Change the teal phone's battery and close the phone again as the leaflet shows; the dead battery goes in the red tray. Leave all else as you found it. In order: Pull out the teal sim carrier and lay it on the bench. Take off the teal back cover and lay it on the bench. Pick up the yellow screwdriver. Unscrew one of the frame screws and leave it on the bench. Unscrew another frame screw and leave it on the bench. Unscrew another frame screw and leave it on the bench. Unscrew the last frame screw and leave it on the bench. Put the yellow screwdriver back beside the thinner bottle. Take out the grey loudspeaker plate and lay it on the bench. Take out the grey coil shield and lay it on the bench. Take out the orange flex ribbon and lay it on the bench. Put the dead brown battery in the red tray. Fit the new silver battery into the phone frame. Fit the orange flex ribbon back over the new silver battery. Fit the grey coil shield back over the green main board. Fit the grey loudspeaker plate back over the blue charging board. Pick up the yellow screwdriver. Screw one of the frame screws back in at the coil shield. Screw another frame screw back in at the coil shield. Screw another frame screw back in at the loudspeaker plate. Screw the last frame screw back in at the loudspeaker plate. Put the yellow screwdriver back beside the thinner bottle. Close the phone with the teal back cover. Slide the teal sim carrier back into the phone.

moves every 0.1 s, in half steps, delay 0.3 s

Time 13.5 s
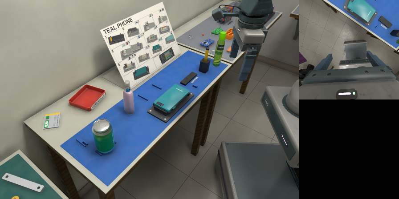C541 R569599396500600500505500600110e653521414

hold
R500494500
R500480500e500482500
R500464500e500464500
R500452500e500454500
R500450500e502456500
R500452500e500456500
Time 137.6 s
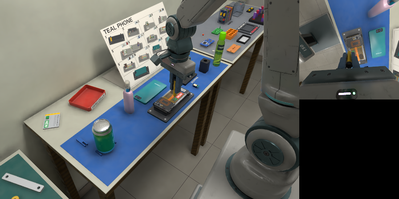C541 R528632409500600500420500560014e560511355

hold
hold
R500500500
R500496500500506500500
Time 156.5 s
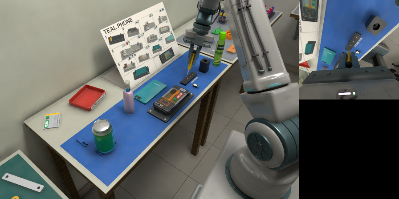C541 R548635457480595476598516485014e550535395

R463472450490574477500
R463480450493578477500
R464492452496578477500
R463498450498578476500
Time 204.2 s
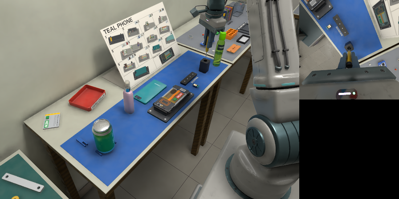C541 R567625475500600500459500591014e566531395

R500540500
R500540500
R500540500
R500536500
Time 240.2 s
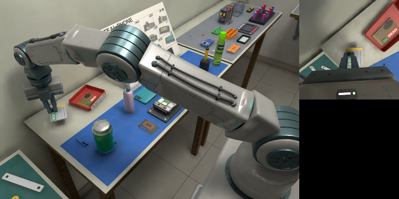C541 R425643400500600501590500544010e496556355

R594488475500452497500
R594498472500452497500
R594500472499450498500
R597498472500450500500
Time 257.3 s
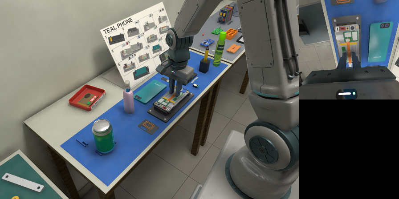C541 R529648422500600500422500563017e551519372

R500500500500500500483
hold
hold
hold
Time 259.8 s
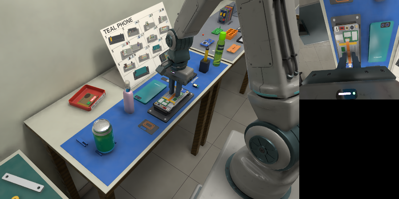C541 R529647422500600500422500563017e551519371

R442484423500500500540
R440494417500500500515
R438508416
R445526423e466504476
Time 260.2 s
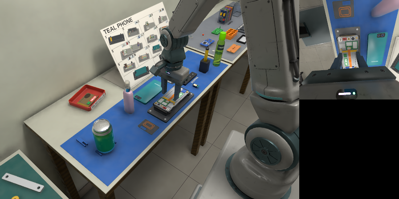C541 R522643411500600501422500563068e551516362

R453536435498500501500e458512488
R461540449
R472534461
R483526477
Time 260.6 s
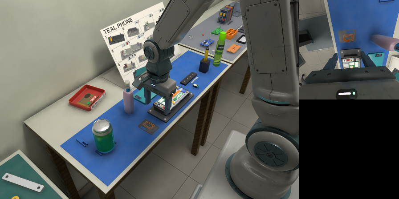C541 R508647394500600501422500562072e545516357

R491518489
R497510497
hold
hold
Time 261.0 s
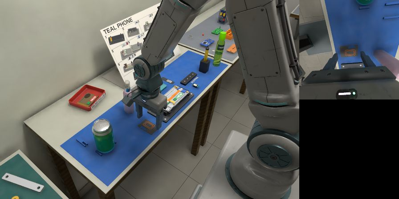C541 R504652388500600501422500563072e539519358

hold
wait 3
R501510502
R501518502
R500520500500502500500
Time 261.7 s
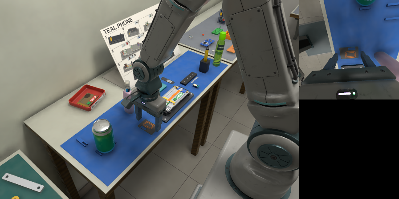C541 R504653388500600500422500563072e539519358

R500516500
R500510500
hold
hold
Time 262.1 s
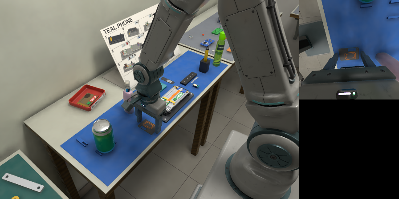C541 R504656388500600501422500563072e536520360

R500502500500500500460
R500502500500500500460
R500502500500500500460
R500502500500500500490
R500502500500500500490
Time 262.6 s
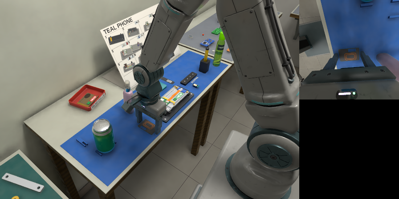C541 R504657388500600501423499563064e536521360

R500502500500500500490
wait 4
R501492502
R504480505
R510458515
R518444527
R528440539
R536448548
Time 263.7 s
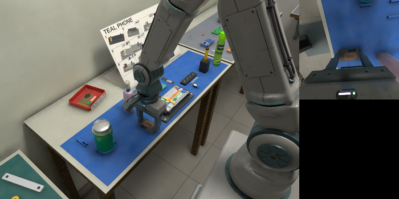C541 R505654389500600501423500563064e540519359

R542470559500498500500
R545494564
R539512558
R532516546
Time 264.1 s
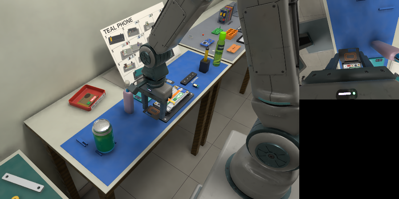C541 R511643397500600501422499563064e549515358

R520516530
R511514516
hold
hold
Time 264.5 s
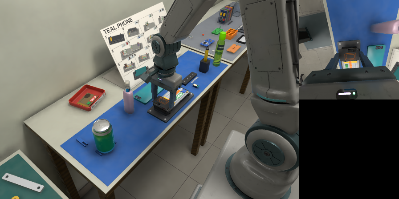C541 R519645408500600500422500563064e549517364

hold
hold
hold
hold
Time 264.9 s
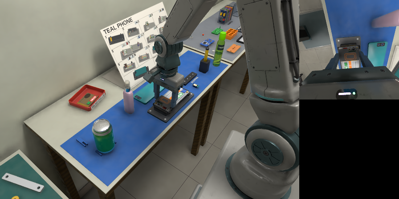C541 R519646409500600501422499563064e549517365

hold
R500508500
R500516500
R500522500
R500520500
R500524500
R500528500
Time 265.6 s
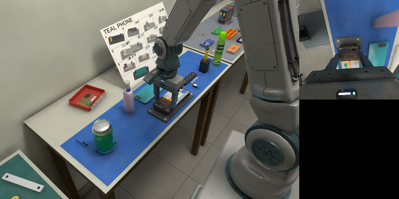C541 R519648410500600501422500563064e548518366

R500528500
hold
hold
R500514500
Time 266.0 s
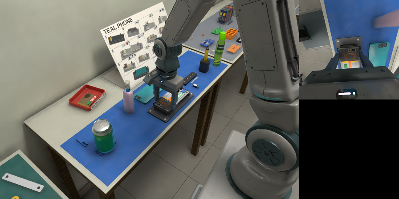C541 R519648410501600500422500563064e547518367

R500500500
R500498500
hold
R500498500
hold
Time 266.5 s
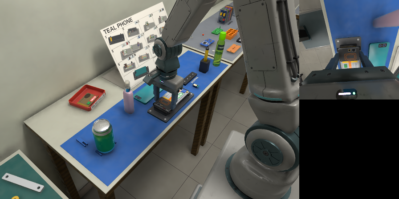C541 R519648409500600501422500563064e548518366

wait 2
R500492500
R500486500
R500488500
hold
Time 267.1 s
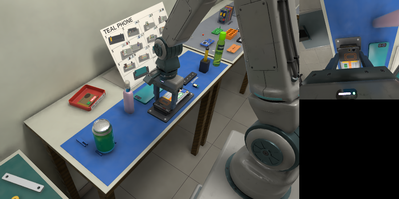C541 R519648410500600501422500563064e548518366

R500500500
hold
hold
hold
hold
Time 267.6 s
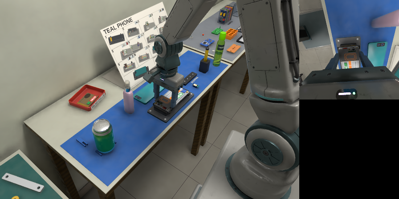C541 R519646409500600501422499563064e549517365

R500508500
R501516502500502500500
R501520502
R500520500
R500522500
R500530500
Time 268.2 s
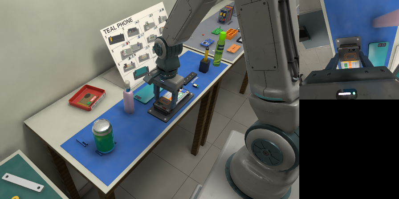C541 R519648410500600500423500563064e548518366

R500536500
R500542500
hold
R497502503500500500500
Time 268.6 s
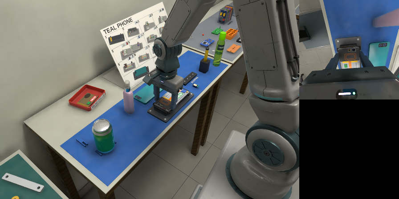C541 R519649410501600500423501563064e547518367

R497502503500500500500
hold
hold
hold
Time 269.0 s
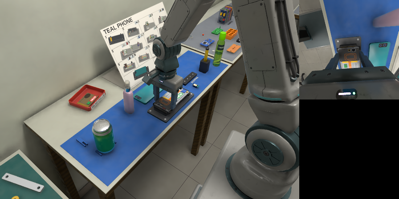C541 R519649410502600499423502563064e547519367

R500502503
hold
R500502503501500502500
R500500503503498503500
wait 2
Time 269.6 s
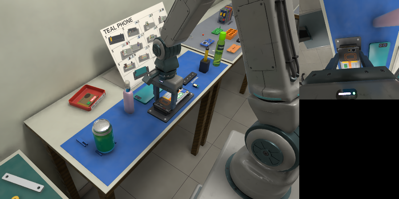C541 R519649410501600499423501563064e547519367

R500500503501500502500
hold
hold
R501502502
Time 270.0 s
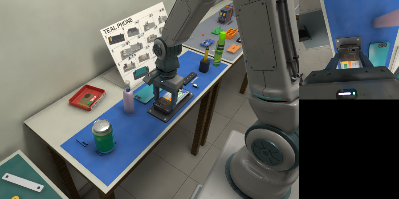C541 R519648410500600500422500563064e548518367

R501502502501500502500
hold
hold
hold
hold
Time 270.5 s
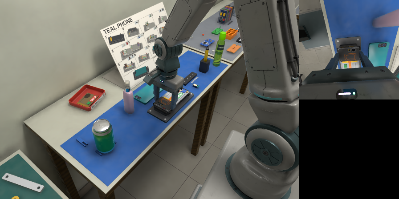C541 R519648410500600501422499563064e548518366

hold
R500502503500500500510
R500500503500500500509
hold
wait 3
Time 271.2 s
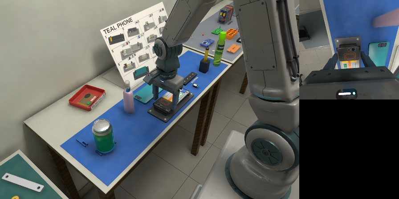C541 R519648410500600500422500563073e548518367

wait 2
R500494497
R500488497500500500460
R500490497500500500460
R500496500500500500460
R500500500500500500460
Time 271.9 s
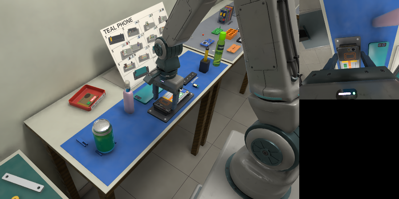C541 R519648410500600501422499563073e549518366

hold
hold
hold
R500506500
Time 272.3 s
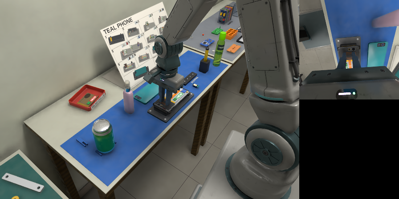C541 R519647410500600501422499563000e549517365

R500514500
R498518501
R498522501
R498528501
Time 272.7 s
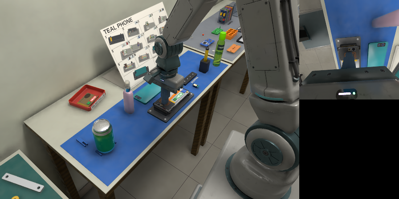C541 R519648410500600501422499563000e548518366

R498532501
R500534500
R498532501
hold
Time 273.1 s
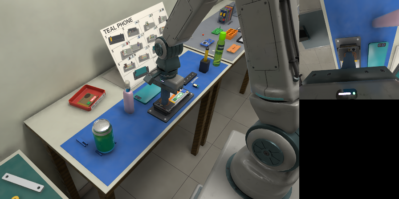C541 R519648410499600501422499563000e548518367

hold
R498524501
R498516501500500500540
R498502501500500500540
R503490497499500498540
R508484494500500500533
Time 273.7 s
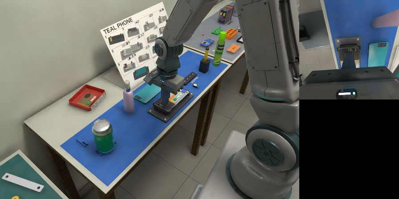C541 R519648410500600501422499563000e548518366

R502482499
hold
R500496500
hold
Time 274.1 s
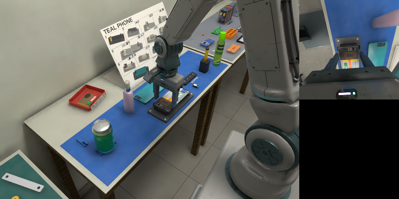C541 R519646410499600501422499563073e550517364

hold
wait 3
R501490507
R502482517
R505478543
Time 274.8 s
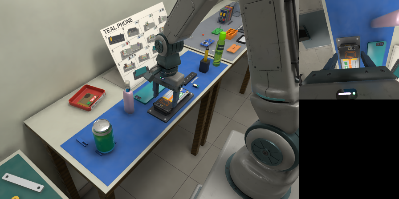C541 R519645410499600501422499563073e550516364

R509482569
R511490593
R513496607
R513500613
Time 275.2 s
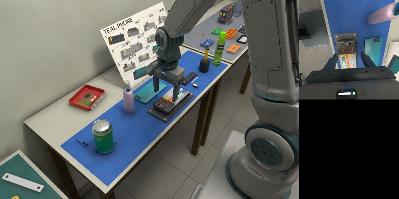C541 R520641418499600501422499562073e551517366

R513504613500500500500
R512518603
R510536589
R508550564e481546558
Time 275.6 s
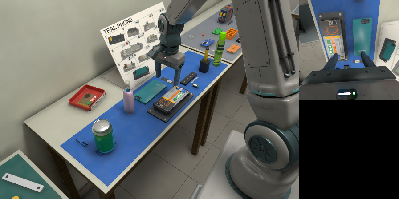C541 R523641440500600501422499563073e550524379

R505552543
R501542523
R501526510
R500512503
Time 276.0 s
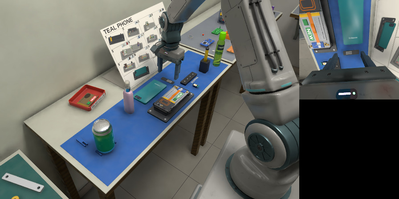C541 R525649454500600500422500562073e547533391

hold
hold
hold
hold
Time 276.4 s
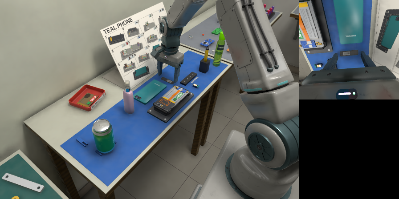C541 R525653456500600501422499562073e546535394

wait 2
R500508500
R501518502499502498500
R501522502
R501518502
R500510500
hold
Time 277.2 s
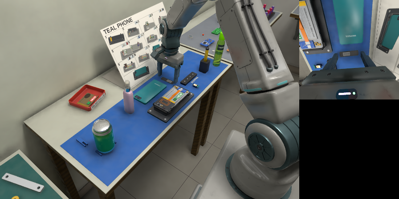C541 R525655456500600500422500563073e545537395

hold
R500502500500500500460
R500502500500500500460
R500502500500500500460
R500502500500500500490
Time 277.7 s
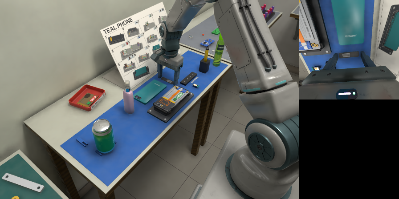C541 R525657456500600501422500563073e545537395

R500502500500500500490
R500502500500500500490
R502506499499500498490
R500504500499500498460
